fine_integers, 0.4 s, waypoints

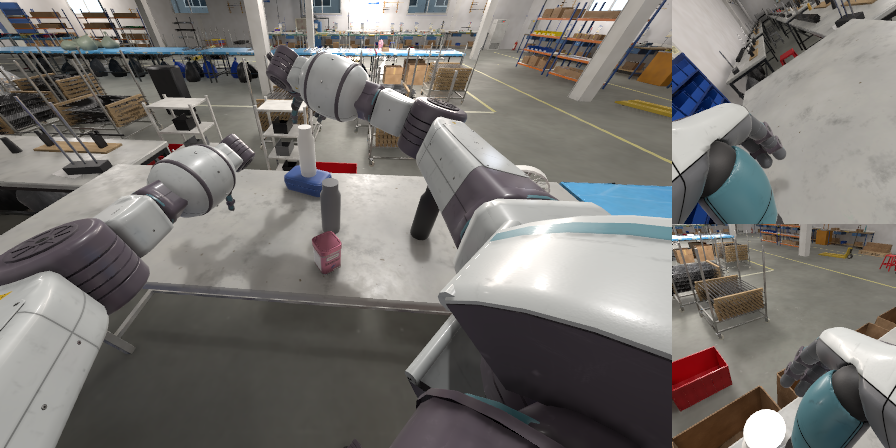R 879 -571 1260, 49 -7 -87, -15 -99 0, 81, tips 21 8 154, 30 109 155, 5 109 155. L 865 -133 1054, 8 12 -99, -64 -75 -14, 96, tips 22 0 153, 30 -116 155, 6 -116 154. Head -40 43. Camera 93 -54 1552, 56 -47 -68, -65 -76 0
87894,-57096,125951,29940,-2259,7948,8085,2134,770,15353,3038,10909,15494,525,10883,15466,86514,-13272,105422,-28148,10368,-531,9610,2155,45,15322,3000,-11617,15499,610,-11593,15412,-7047,7487

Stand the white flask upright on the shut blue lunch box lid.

85649,-56803,132373,30014,-2285,7829,10001,2134,-230,15353,2938,11809,15494,625,11882,15466,86492,-13393,105348,-28147,10374,-529,9703,2163,21,15325,2994,-11584,15493,615,-11613,15413,-7045,7487
